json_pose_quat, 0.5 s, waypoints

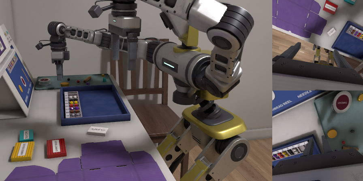R 458 -353 68, 0 1 -100, -29 -96 -1, 28. L 378 205 263, 0 0 -100, 0 -100 0, 110. Base. Camera 674 960 456, -39 -86 -33, -92 40 2
{"right": {"position": [0.458, -0.353, 0.068], "rotation": [0.003, -0.989, 0.148, 0.001], "gripper": 0.028}, "left": {"position": [0.378, 0.205, 0.263], "rotation": [0.000, 1.000, 0.000, 0.000], "gripper": 0.110}, "base": [0.000, 0.000, 0.000]}

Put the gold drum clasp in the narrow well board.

{"right": {"position": [0.495, -0.531, 0.051], "rotation": [-0.001, -0.975, 0.223, 0.000]}}
